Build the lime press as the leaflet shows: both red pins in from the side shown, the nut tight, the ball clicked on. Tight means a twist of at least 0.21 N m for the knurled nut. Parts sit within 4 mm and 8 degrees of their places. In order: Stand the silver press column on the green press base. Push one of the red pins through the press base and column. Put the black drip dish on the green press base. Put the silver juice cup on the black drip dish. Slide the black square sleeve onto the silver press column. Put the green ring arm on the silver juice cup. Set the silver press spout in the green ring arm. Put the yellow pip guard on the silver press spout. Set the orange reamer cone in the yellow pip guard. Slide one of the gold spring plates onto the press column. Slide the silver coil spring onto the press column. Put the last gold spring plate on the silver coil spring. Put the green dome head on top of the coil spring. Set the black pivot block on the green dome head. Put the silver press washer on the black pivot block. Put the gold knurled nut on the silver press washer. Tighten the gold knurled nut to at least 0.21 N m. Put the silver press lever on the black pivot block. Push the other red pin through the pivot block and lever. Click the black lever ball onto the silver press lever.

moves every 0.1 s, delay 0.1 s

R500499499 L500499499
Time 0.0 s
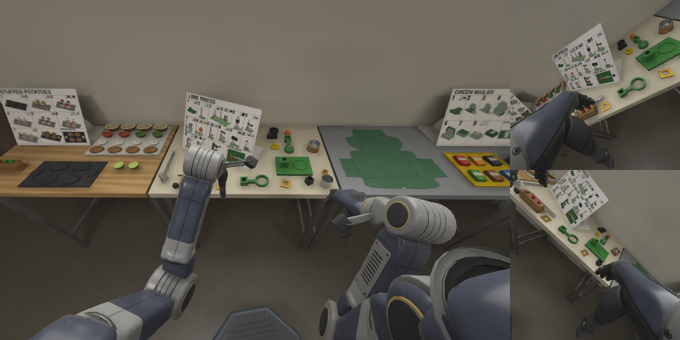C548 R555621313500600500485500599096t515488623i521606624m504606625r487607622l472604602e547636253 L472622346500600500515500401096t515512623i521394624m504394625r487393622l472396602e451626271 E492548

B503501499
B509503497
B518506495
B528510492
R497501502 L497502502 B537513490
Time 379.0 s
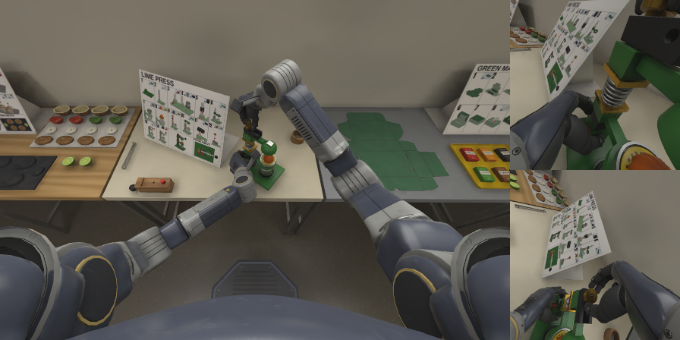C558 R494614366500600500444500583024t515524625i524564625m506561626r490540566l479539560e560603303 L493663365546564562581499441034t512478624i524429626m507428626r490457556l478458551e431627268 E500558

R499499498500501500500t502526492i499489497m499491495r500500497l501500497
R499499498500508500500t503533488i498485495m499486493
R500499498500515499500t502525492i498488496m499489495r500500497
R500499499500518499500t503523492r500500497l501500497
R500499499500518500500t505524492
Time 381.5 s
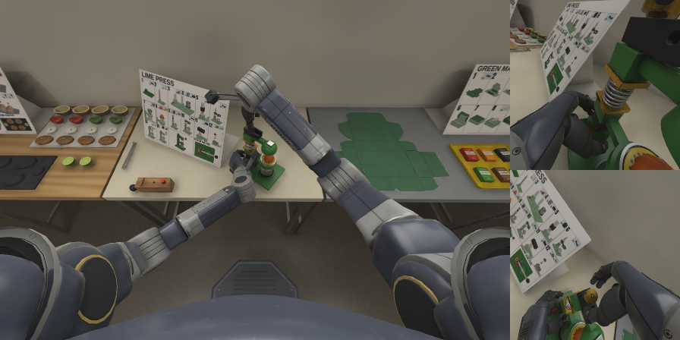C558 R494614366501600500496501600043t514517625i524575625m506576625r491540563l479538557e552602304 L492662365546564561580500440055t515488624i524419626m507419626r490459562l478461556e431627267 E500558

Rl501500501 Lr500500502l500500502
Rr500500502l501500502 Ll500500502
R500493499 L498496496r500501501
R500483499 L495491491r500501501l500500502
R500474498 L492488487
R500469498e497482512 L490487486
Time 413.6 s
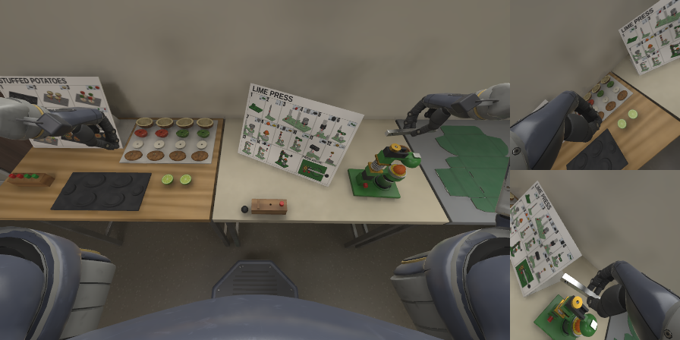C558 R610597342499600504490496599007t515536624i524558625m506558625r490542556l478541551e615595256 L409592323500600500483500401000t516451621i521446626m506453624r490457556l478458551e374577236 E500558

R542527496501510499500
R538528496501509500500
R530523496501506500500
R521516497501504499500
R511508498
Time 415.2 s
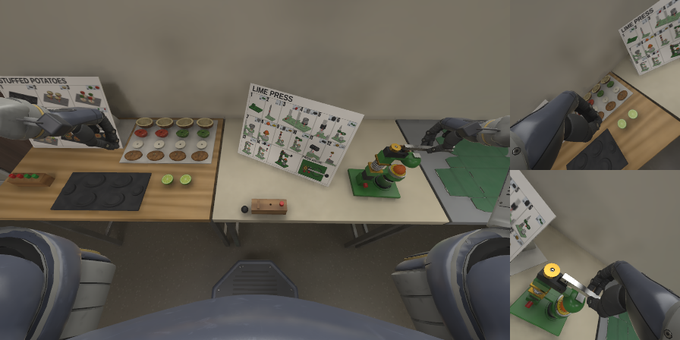C558 R632613341501600505506494600007t515536624i524558625m506558625r490542556l478541551e611602250 L409592324500600500483500401000t516451621i521446626m506453624r490457556l478458551e374577236 E500558

R499497495513500497500e487517484
R499497495515500496500
R499497495516500495500
R499497495516500495500
R499498495514500496500
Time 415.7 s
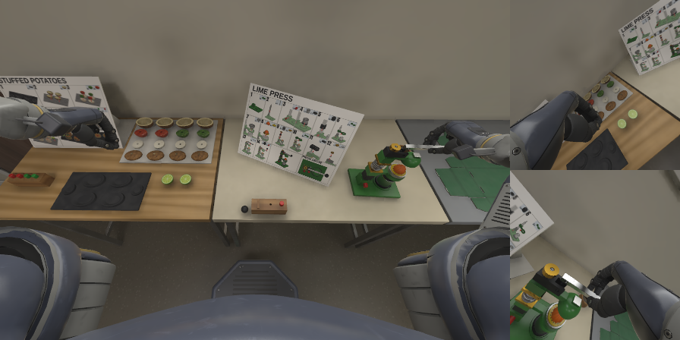C558 R632611340508595531505469595007t515536624i524558625m506558625r490542556l478541551e602612242 L409592324500600500483500401000t516451621i521446626m506453624r490457556l478458551e374577236 E500558

R499499496511500497500
R500501497506500498500
R500504498
R499505499
R500504499
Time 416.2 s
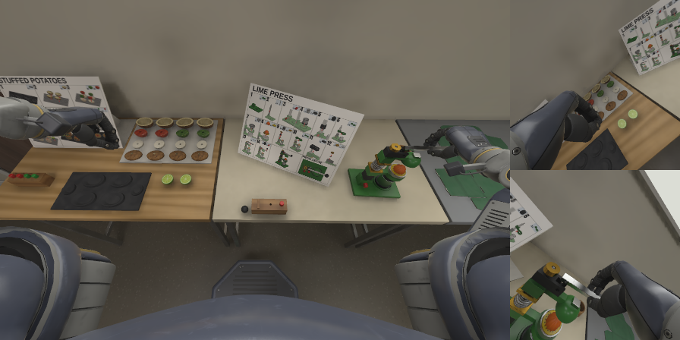C558 R632612339512589543503456590007t515536624i524558625m506558625r490542556l478541551e593619239 L409592324500600500483500401000t516451621i521446626m506453624r490457556l478458551e374577236 E500558

R500501497
R499500495
R499500496498500501500e498501504
R500500498495501502500e503498508
R500502501491501502500
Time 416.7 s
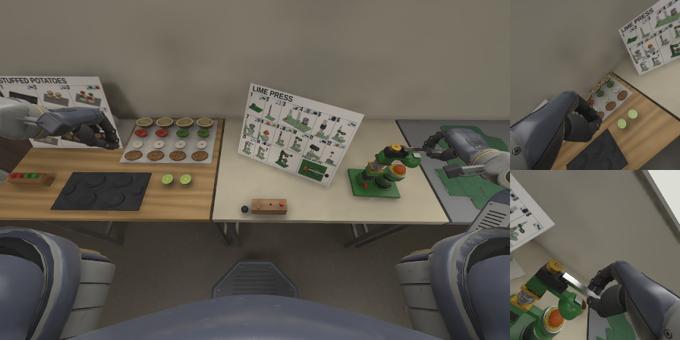C558 R631614338511590541504458591007t515536624i524558625m506557625r490542556l478541551e592620239 L409592324500600500483500401000t516451621i521446626m506453624r490457556l478458551e374577236 E500558

R501502502488501503500
R501502503486500503500
R501502502485501503500
R500501502488501503500
R500500501491501502500
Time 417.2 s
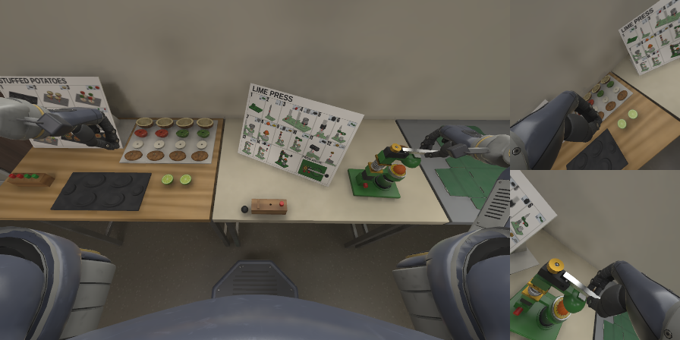C558 R632616339506598518507481598007t515536624i524558625m506557625r490542556l478541551e601613245 L409592324500600500483500401000t516451621i521446626m506453624r490457556l478458551e374577236 E500558

R500500500495500501500
R500499499
hold
hold
R499502500499500502500
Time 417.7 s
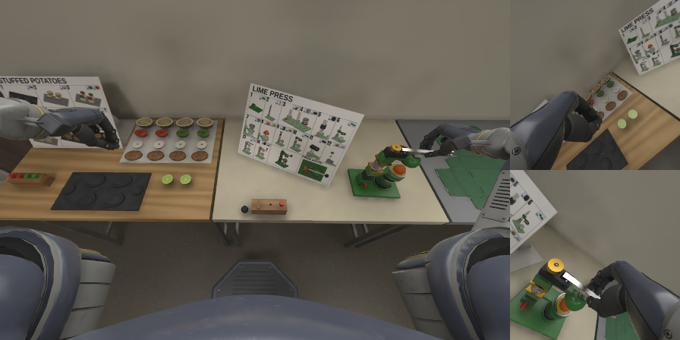C558 R632616339505599512508488599007t515536624i524558625m506557625r490542556l478541551e605610247 L409592323500600500483500401000t516451621i521446626m506453624r490457556l478458551e374577236 E500558

R499505501497500503500
R500506502497500504500
R500505501498500503500
R500502500499500502500
Rt502520492m500491495
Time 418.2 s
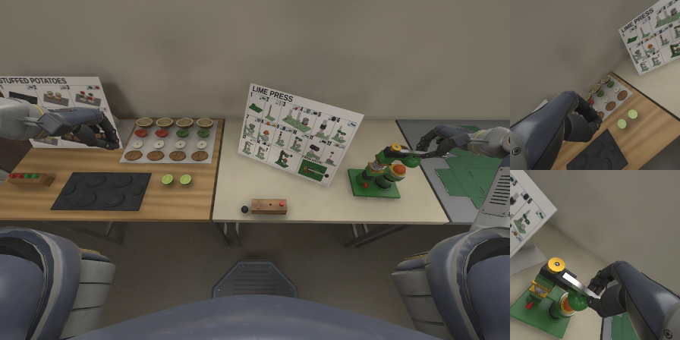C558 R631619340499600508508492599007t515536624i524558625m506558625r490542556l478541551e606609249 L409592324500600500483500401000t516451621i521446626m506453624r490457556l478458551e374577236 E500558

hold
hold
R500500499t501513495i498493497m500494497
Rt500503499i500498499m500498499
Rt500499500i500501500m500501500
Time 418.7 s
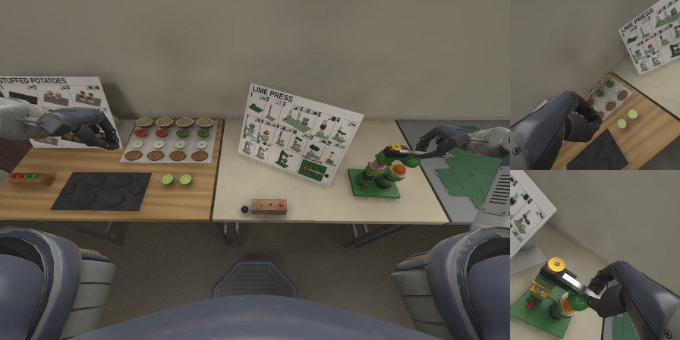C558 R631619340499600508508492599007t515536624i524558625m507558625r490542556l478541551e606608249 L409592324500600500483500401000t516451621i521446626m506453624r490457556l478458551e374577236 E500558

Rt500498500i500503500m499502500
Rt500497500i500504500m499503500
Rt500495500i500506500m500505500r500500501l500500501
R499499499t500493500i500507500m500507500r500500503l500500503
Rt500495500r500499503l500499503
